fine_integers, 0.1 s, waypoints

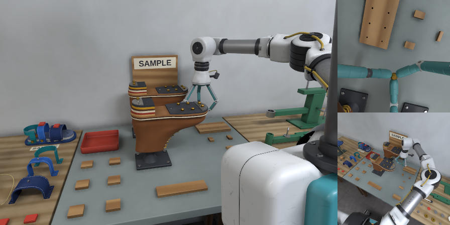R 702 -181 111, 0 -1 -100, -92 39 0, 9, tips 0 -10 167, 10 5 167, -9 5 168. Base. Camera -76 247 485, 87 -32 -38, -34 -94 0
70243,-18074,11084,17371,-26144,92,879,0,-1049,16709,1004,540,16720,-903,533,16758,0,0,0

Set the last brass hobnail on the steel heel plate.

67797,-11283,17113,17612,-26037,113,0,0,-893,16744,759,474,16593,-630,382,16611,-7,58,-2
